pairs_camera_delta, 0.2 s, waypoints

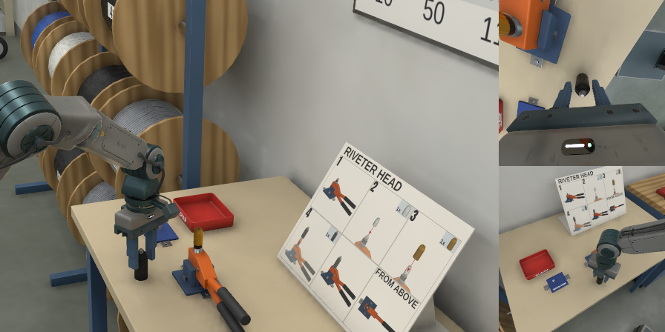R -224 192 1545, -6 91 40, -59 29 -75, 39. Camera 1703, 6 -91 -40

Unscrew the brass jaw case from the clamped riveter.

position x=+2 y=-27 z=-12 rotation rx=-1.7 ry=+27.0 rz=+11.8
